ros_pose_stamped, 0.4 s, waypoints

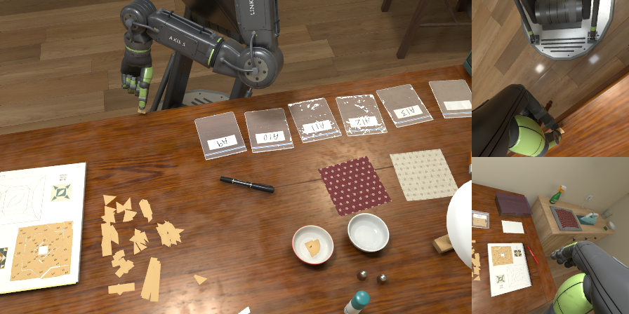R 449 73 514, 0 0 -100, 100 0 0, 96, tips 15 -12 123, 21 106 124, 4 106 125, -13 107 122, -28 104 102. L 290 89 23, 68 37 -63, 41 52 75, 0, tips 15 -37 124, 17 -50 125, 6 -44 66, -10 -41 59, -22 -41 54. Camera 749 675 846, -46 -30 -83, -55 83 0
right_pose: {position: {x: 0.4494, y: 0.0725, z: 0.5144}, orientation: {x: -0.707, y: -0.708, z: 0.001, w: 0.000}}
right_gripper: {position: 0.0960}
right_thumb: {thumb_x: 0.0149, thumb_y: -0.0120, thumb_z: 0.1231}
right_index: {index_x: 0.0211, index_y: 0.1056, index_z: 0.1242}
right_middle: {middle_x: 0.0039, middle_y: 0.1063, middle_z: 0.1253}
right_ring: {ring_x: -0.0126, ring_y: 0.1067, ring_z: 0.1216}
right_little: {little_x: -0.0282, little_y: 0.1043, little_z: 0.1022}
left_pose: {position: {x: 0.2903, y: 0.0891, z: 0.0229}, orientation: {x: 0.354, y: 0.831, z: 0.337, w: 0.266}}
left_gripper: {position: 0.0000}
left_thumb: {thumb_x: 0.0151, thumb_y: -0.0369, thumb_z: 0.1242}
left_index: {index_x: 0.0170, index_y: -0.0503, index_z: 0.1253}
left_middle: {middle_x: 0.0063, middle_y: -0.0444, middle_z: 0.0665}
left_ring: {ring_x: -0.0101, ring_y: -0.0413, ring_z: 0.0593}
left_little: {little_x: -0.0217, little_y: -0.0408, little_z: 0.0536}

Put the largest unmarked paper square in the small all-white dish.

right_pose: {position: {x: 0.4495, y: 0.0724, z: 0.5143}, orientation: {x: -0.707, y: -0.708, z: 0.001, w: 0.000}}
left_pose: {position: {x: 0.3022, y: 0.1017, z: 0.0392}, orientation: {x: 0.352, y: 0.834, z: 0.334, w: 0.262}}
left_thumb: {thumb_x: 0.0151, thumb_y: -0.0411, thumb_z: 0.1237}
left_index: {index_x: 0.0179, index_y: -0.0444, index_z: 0.1234}
left_middle: {middle_x: 0.0064, middle_y: -0.0444, middle_z: 0.0674}
left_ring: {ring_x: -0.0100, ring_y: -0.0413, ring_z: 0.0603}
left_little: {little_x: -0.0213, little_y: -0.0398, little_z: 0.0543}
